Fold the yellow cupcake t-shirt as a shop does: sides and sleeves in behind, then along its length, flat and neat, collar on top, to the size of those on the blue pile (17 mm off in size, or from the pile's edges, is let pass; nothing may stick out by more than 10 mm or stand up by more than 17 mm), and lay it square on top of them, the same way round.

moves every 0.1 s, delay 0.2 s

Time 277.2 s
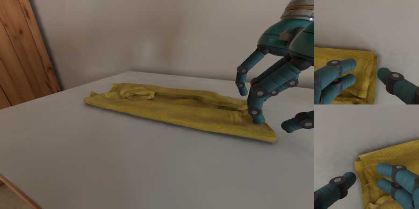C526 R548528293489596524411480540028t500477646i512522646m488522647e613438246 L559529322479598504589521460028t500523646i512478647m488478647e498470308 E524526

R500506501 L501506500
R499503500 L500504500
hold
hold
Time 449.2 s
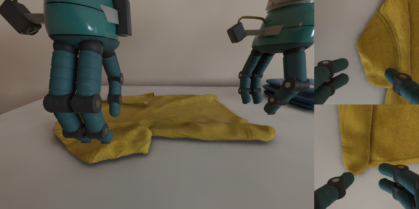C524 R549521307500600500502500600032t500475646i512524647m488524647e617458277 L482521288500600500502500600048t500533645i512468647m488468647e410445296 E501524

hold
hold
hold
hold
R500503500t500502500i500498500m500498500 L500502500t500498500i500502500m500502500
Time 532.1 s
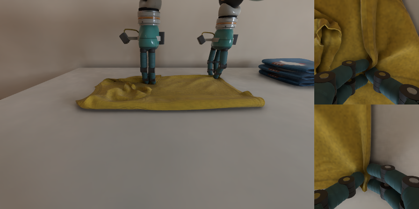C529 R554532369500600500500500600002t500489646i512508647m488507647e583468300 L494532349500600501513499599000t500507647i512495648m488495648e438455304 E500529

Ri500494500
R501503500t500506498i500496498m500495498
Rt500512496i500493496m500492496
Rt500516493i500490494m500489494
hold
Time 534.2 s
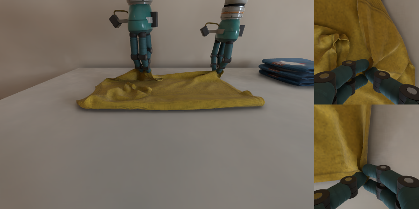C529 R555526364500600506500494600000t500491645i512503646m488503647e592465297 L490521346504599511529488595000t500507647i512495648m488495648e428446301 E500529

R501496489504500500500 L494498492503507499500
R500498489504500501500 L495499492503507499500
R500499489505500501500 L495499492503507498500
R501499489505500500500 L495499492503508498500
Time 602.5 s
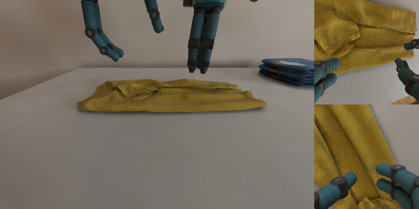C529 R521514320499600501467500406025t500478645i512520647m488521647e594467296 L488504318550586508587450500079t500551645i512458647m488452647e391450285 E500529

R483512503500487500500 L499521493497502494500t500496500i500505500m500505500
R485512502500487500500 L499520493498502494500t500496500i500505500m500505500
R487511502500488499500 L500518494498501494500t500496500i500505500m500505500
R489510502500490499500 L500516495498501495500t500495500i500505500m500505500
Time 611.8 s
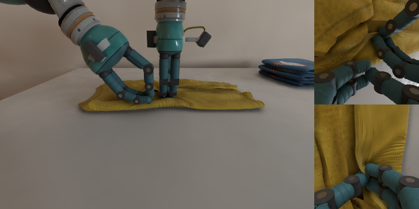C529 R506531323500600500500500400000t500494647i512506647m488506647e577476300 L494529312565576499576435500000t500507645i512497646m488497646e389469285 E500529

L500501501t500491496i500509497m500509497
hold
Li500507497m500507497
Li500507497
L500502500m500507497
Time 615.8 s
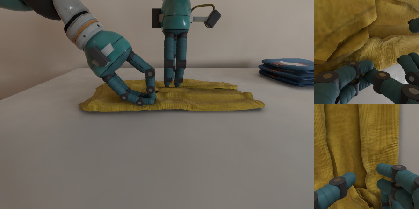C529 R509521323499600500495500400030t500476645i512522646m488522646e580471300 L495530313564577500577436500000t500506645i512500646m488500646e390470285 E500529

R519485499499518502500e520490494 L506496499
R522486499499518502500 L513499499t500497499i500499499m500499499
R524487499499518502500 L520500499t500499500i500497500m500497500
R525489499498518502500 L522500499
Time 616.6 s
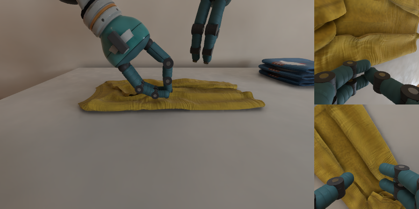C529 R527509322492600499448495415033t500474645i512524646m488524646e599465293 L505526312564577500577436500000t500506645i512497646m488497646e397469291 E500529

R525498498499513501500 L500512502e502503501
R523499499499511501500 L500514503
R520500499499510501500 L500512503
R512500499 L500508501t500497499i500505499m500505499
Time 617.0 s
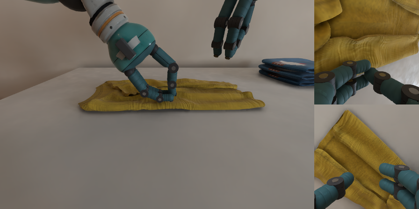C529 R538507322490599500430492429033t500474645i512524646m488524646e609464286 L506529313564577500577436500000t500506644i512497646m488497646e398470292 E500529

Lt500493497i500508498m500508498
Lt500491496i500509497m500509497
hold
hold
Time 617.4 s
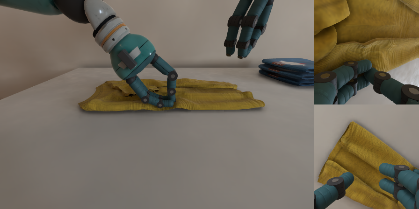C529 R544507321488599500424491436033t500474645i512524646m488524646e613463282 L506532313564577500577436500000t500506645i512499646m488499646e399472292 E500529

L500503500
L500505500
L500506500
L500506500
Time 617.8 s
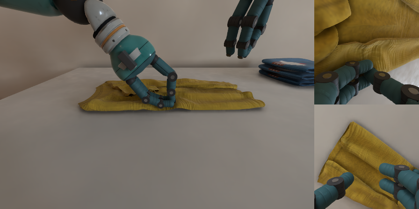C529 R544507321489599500424491435033t500474645i512524646m488524646e613463283 L506533313564577500577436500000t500506645i512500646m488500646e399472292 E500529

L500507500
R500500501 L500508500
L500508500i500506497
L501508500
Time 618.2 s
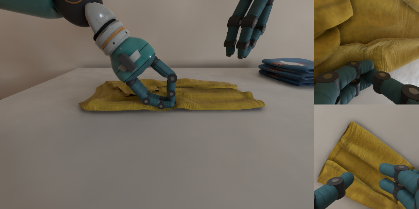C529 R544507321489599500424491435033t500474645i512524646m488524646e613463283 L506534314565576500576435500000t500506645i512501646m488502645e399473292 E500529

L501509500
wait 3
R504501500500503501500 L500497500
R508501499500506501500 L500485500
R510500498500507501500 L501474502499500500500
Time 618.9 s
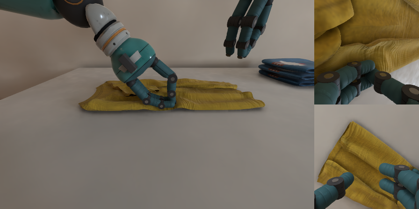C529 R544507321488599500424491436033t500474645i512524646m488524646e613463283 L506534314564577500577436500000t500507645i512502645m488503645e399473292 E500529

R510499497501508501500 L500467503t500491496i500506497
R512500497501509502500 L500466504501499503500t500501499i500495500m500496500
R513501497500510502500 L501466506503498506500t500519501i500483501m500483501
R514501497500510502500 L504467511506497509500t500532501i500470501m500469501e514468507
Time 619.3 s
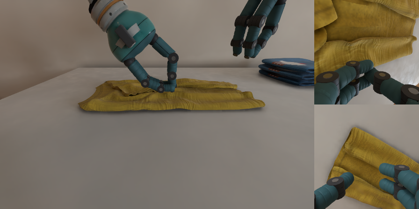C529 R548507320487599502417490445033t500474645i512524646m488524646e617463279 L506522314564577500577436501000t500506645i512500646m488500646e399468292 E500529

R515501496500510502500 L506468517508497512500t500530501i500466501m500466501
R516501496500511502500 L507469522508496515500i500475500m500475500
R516502496500512502500 L509470525508495516500
R515501496501512502500 L509469527509495515500
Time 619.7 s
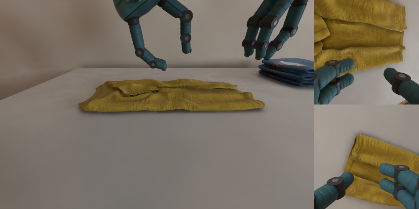C529 R555507319484599504410487458033t500474645i512524646m488524646e623461272 L507508320551586510586449499047t500535646i512471647m488471647e404455295 E500529

R515501496500511502500 L509469526509496515500t500503500i500496500m500496500
R515500496500511503500 L507469522509496515500t500511500i500489500m500489500
R515501497501511502500 L505468518509496514500t500519500i500481500m500481500
R514501497501511502500 L503467514510497513500t500520500i500478500m500477500
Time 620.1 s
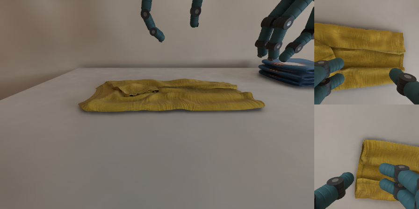C529 R561508317482598508405484475033t500474645i512524646m488524646e628459265 L511495332529593524595470500062t500540646i512461647m488461647e420442298 E500529

R513501496500510502500 L501467511511498511500t500516499i500484499
R512500496500509502500 L501468508510499510500e519475492
R511500497500508502500 L501470506509499509500e518476491
R510500498500507501500 L501473505508499508500t500501500
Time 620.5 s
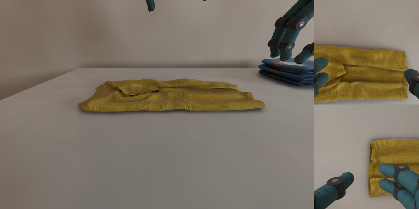C529 R567508316480597512402481490033t500474645i512524646m488524646e632456257 L511480338511591539599488501106t500562645i512439647m488438647e432431297 E500529

R508500498500506501500 L500477504507499507500i500499500
R505500499 L500487502504500504500
R502501500500501500500 L500496501
hold
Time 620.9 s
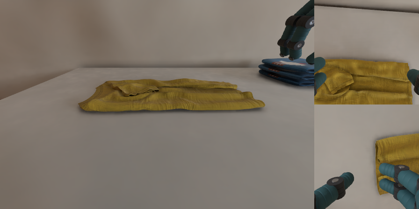C529 R571508315479597514402479500033t500474645i512524646m488524646e634453251 L511469341500587549600499501110t500564645i512437646m488437647e439422294 E500529

hold
hold
B501496500
B504489500
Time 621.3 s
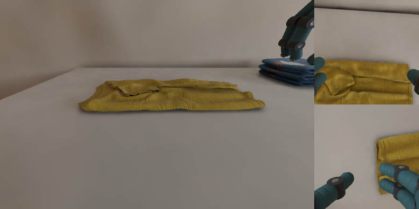C529 R572508315480597514402479500033t500474645i512524646m488524646e634453251 L511469341500587549600499501110t500564645i512437646m488437647e439422293 E500529

B507482500
L503501501500500501500 B509476501
B511471501
B512468501
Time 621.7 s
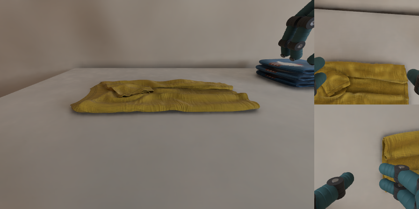C529 R572508315480597514402479500033t500474645i512524646m488524646e633453251 L511469341500587549600499501110t500564645i512437646m488437647e438422293 E500529

R500500500 B512468500
B511469500
B510473501
B508478501
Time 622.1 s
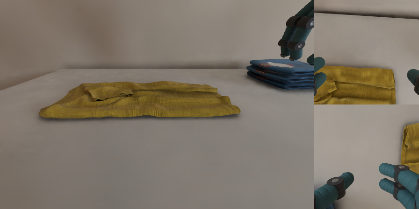C529 R571508315479597514402479500033t500474645i512524646m488524646e632453250 L511469341499587549600500501110t500564645i512437646m488437647e438422293 E500529

B505484500
B503492500
hold
hold
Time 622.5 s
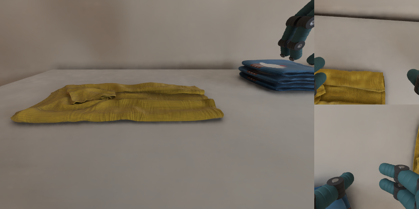C529 R571508315479597514402479500033t500474645i512524646m488524646e633453251 L511469341499587549600500501110t500564645i512437646m488437647e439422293 E500529

hold
hold
hold
hold
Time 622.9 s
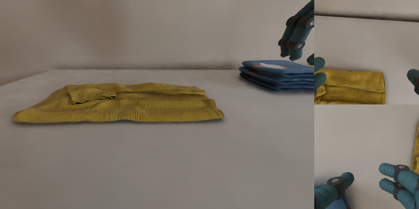C529 R571508315480597514402479500033t500474645i512524646m488524646e634453251 L511469341500587549600500501110t500564645i512437646m488437647e440422293 E500529

hold
R491500496499500499500 L505510500497500500500t500495500i500505500m500503499
R482501493 L512521500494500501500t500488500i500513500m500511499
R476503492499500498500 L516529501493500502500t500488500m500511500
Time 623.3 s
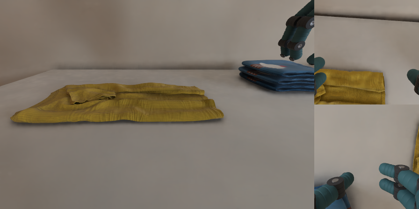C529 R571508315480597514402480500033t500474645i512524646m488524646e634453251 L511469341500587549600500501110t500564645i512437646m488437647e440422293 E500529

R472504491498500497500 L517532501492500502500i500512500m500512500
R469505489497499497500 L517536501491500502500t500495500i500512500m500513500
R468507489498499497500 L517540501490500502500t500496500i500513500m500512500
R468509490498500497500 L517542501489501501500t500495500i500512500m500512500
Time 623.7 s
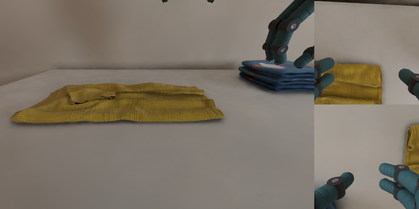C529 R560509311483598511401483500033t500474645i512524646m488524646e631457259 L518482341497592538600503501084t500552645i512451646m488450647e447428296 E500529

R468511490497500497500 L516544501489500501500t500493500i500512500m500512500
R469512491497499498500 L514544500489500502500t500491500i500512500m500512500
R471513493497499498500 L512542500490500502500t500491500i500511500m500512500
R473515494497500498500e477511524 L511540500490499501500t500489500i500505500m500505500
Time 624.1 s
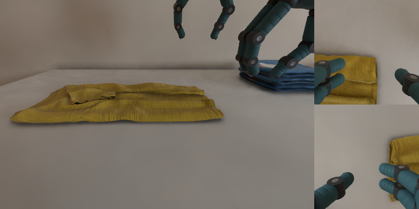C529 R546514306487599507401487500033t500474645i512524646m488524646e623463272 L525501341494597522600506500064t500545645i512465646m488465647e458440299 E500529

R476518495497500498500 L509537500491499501500t500488500i500504500m500505500
R480518496498500498500 L507532499493500501500t500488500m500503500
R485515497498500499500 L505526499494500501500t500499500i500503500m500504500
R492508498 L503515500t500496499i500506499m500506499
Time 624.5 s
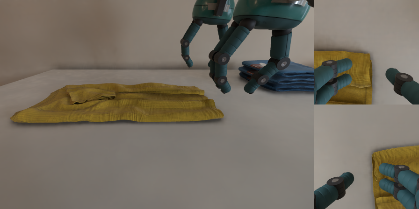C529 R535521304491600503400491500033t500474645i512524646m488524646e614469282 L530518340492599508600508500042t500532645i512473647m488473647e469453299 E500529

R497503499 L501505500t500499500i500501500m500501500
Lt500493499i500502499m500502499
Lt500498500i500498500m500498500
hold
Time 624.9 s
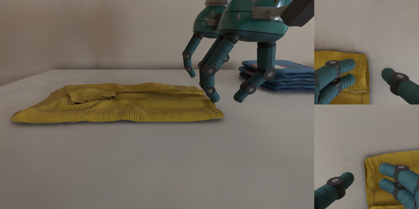C529 R531524303491600502400491500033t500474645i512524646m488524646e609472285 L531524340491600504600509500034t500528645i512477646m488477646e474458297 E500529

Li500498501m500498501
R500503501500500499500 L500504500
R499510501 L500511501499500499500
R498515502500500498500 L500516501499500498500
R498516502500500498500 L499517500500500497500
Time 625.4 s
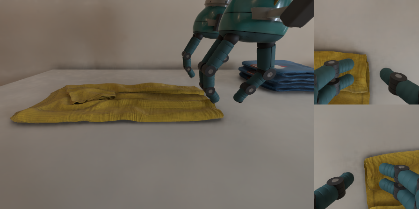C529 R531524303492600502400492500033t500474645i512524646m488524646e609473285 L531524340491600504600509500034t500526645i512475647m488475647e473458297 E500529

R499512501500500498500 L499512500
L499506500
R500501500 L501501500
hold
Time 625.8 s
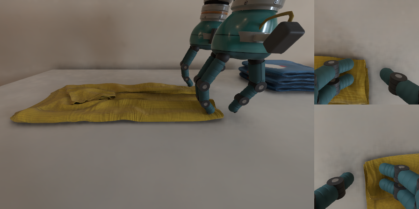C529 R531530304495600502400495500033t500474645i512524646m488524646e607476286 L530531340494600503600506500034t500526645i512475647m488475647e471462298 E500529

hold
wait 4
R499500500 L500501500
R499501500 L500502500
R500503500 L500503500
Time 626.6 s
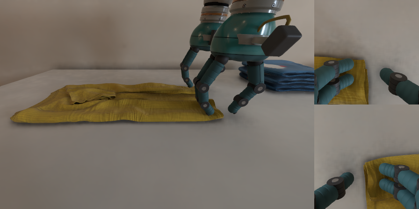C529 R531531304495600502400495501033t500474645i512524646m488524646e607476286 L530531340494600503600506500034t500526645i512475647m488475647e472462298 E500529

R500503500 L500503500
R500503500 L500503500
R500503500 L500503500
R500503500 L499503500
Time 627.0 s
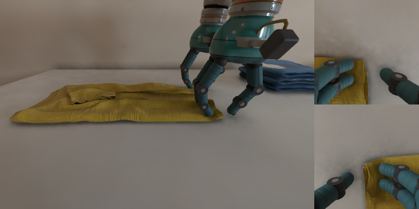C529 R531532304495600502400495500033t500474645i512524646m488524646e607477287 L530532340494600503600506500034t500526645i512475647m488475647e472463298 E500529

R500503500 L499503500
Ri500501501m500501501 L500503501
L500503501
Ri500502501 L500503500
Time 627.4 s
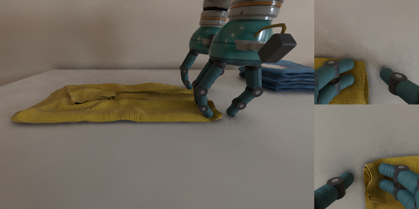C529 R530532304495600502400495500033t500474645i512524646m488524646e607477286 L530533340494600503600506500034t500526645i512475647m488475647e472463298 E500529

hold
Rm500502501 Lt500500501
Lm500499500
Ri500503501
R500503500t500502500i500499500m500499500 Lt500499500i500502500m500501500
Rt500507498i500496499m500495499 Lt500494498i500505498m500505499
R499503500t500501500i500500501m500499500 L498504501t500490497i500508498m500508498
R499503500t500504499i500497500m500496499 Lt500486495i500511497m500512497
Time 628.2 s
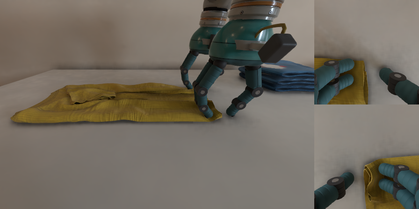C529 R530532304494600502400494500032t500475645i512524646m488524646e607477286 L530533340495600503600505500033t500526645i512476647m488475646e472464298 E500529

Rt500501501i500499501m500498501 L499502500t500491498i500507499m500508499
R500503500t500503501i500497501m500497501 L499502500t500492498i500507498m500508499
R499503500t500503501i500497501m500497501 L499502500t500503504i500500502m500499503
Rt500504500i500497501m500496500 L499503500m500499503
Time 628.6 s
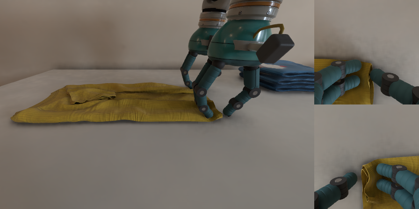C529 R530532304494600502400494500025t500479645i512521646m488521646e607477287 L530534340494600503600506500011t500513642i512486644m488484644e471464298 E500529

Rt500505500i500496501m500495500 L499503500t500502504i500500503m500500503
R500504500t500505500i500496500m500495500 L499504500i500502501m500501502
Rt500505500i500496500 L499505500t500497501i500504501m500502502
R500503500t500504500i500496500m500495500 L498505500t500497500i500504500m500503501
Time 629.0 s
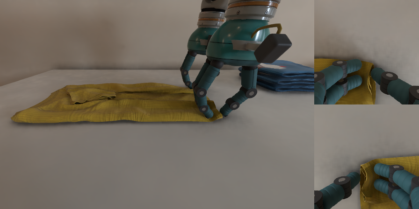C529 R529532304494600502400494500016t500484645i512518646m488517646e606478287 L529533340495600504600506500011t500514645i512486647m488487645e471464299 E500529

Rt500505500i500496500 L498504500t500494500i500505500m500503501
R500504500t500505500i500496501m500495500 Lt500494500i500506500m500504501
Rt500505500i500496501m500495500 L499504500t500495500i500506500
R501503500t500505500i500496501m500495500 Lt500494500i500506500m500499501
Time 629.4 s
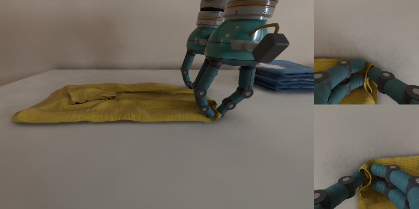C529 R529532304494600502400494501007t500489646i512513646m488513647e606478287 L529533340494600503600506500003t500510646i512490647m488490646e470463299 E500529

Rt500505500i500495500m500495500 L500504500t500493499i500506499
Rt500506500i500495500m500495500 Lt500494499i500504499m500500501
Rt500506500i500499500m500494500 L500504500t500491496i500507497m500506499
R501503500t500506499m500493500 L500503500t500486492i500512494m500511496
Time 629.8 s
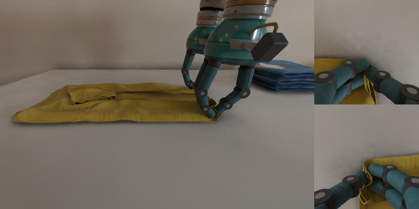C529 R528532304494600502400494501000t500493646i512510647m488509647e605478288 L528533340495600503600505500000t500507647i512495648m488490646e469463299 E500529

Rt500506497i500495499m500495498 Lt500483490i500515493m500514495
Rt500512494i500490497m500490496
R502503500t500518490i500486494m500486493 Li500513494m500512495
Rt500518490i500486494 Lt500485492
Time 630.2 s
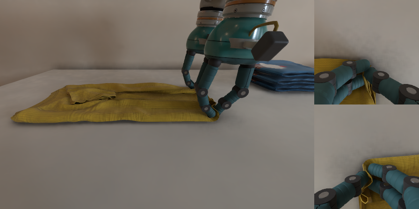C529 R528532304494600502400494501000t500495647i512510647m488508648e605478288 L528533340494600503600506500000t500505645i512497647m488492646e469463299 E500529

hold
hold
R500497500500499499500t500518490i500486494m500486493 L499497500500500499500t500484492i500513494m500513495
R498490500501499498500t500519490i500485494m500485493 L498491500501500498500t500483491
R496485499 L496485501i500514493
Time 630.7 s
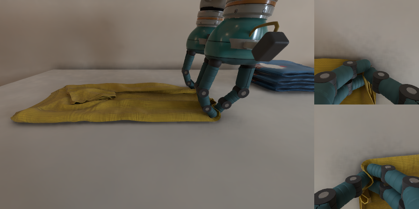C529 R529532304494600502400494501000t500496646i512509647m488507647e605478288 L528533340494600503600506500000t500505645i512497647m488492646e469463299 E500529

R495482499501500498500 L495481500501499499500m500513494
R494480499 L494479500501500499500
R491478500501500499500 L491479500501500499500
R489478500 L489478500501500499500
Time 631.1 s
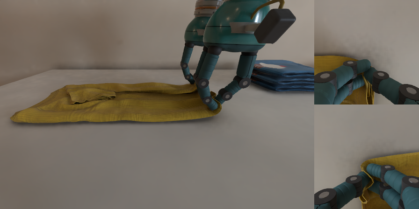C529 R527526303497600503400497500000t500497646i512508647m488507647e603474290 L527527340496600505600504500000t500505645i512497647m488492646e465459300 E500529

R488478500501500499500 L488477500501500499500
R487478499 L487478499
R486480499501500499500 L486480499500500499500
R485482500 L485481500
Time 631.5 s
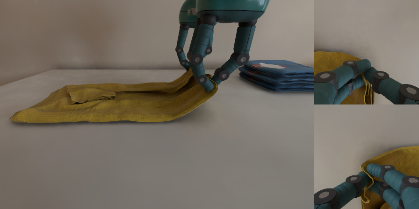C529 R523516303498600505400498500000t500497646i512508647m488507647e598470293 L522517340498600507600502500000t500505645i512497647m488492646e458453302 E500529

R484483500e483482508 L484482500501500499500
R484484499500500499500e484476507 L485484500
R485486499e486480505 L485486500
R487489499501500500500e486489504 L487489500500500500500
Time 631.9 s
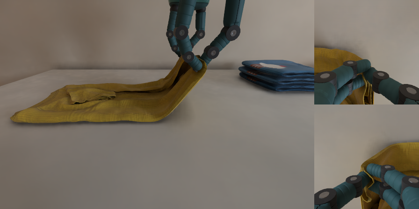C529 R516508303499600506400499500000t500497646i512508647m488507647e591464297 L516509340500600508600500500000t500505645i512497647m488492646e450448302 E500529

R489492500 L489492500
R494496500 L493496499500500500500
R498498500
L500500500
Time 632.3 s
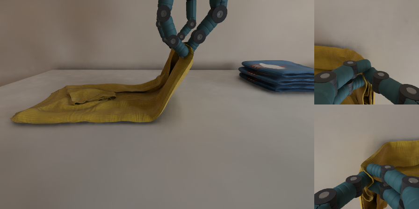C529 R511503303500600507400500500000t500497646i512508647m488507647e585458299 L510504340500600508600500500000t500505645i512497647m488492646e444445302 E500529

hold
hold
hold
R495495499500500498500e490490502 L495496500500500498500
R490491498500500496500e482479503 L490491499500500496500
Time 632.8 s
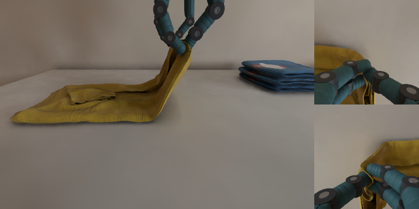C529 R510503303500600507400500500000t500497646i512508647m488507647e584458299 L510503340500600508600500500000t500505645i512497647m488492646e443444302 E500529

R486489497500500495500e479477503 L487488499500500495500
R487489497500500495500e478479502 L488489498500500495500
R488489498500500496500e479477500 L489490498500500495500
R489490498500501496500 L490490499500500496500
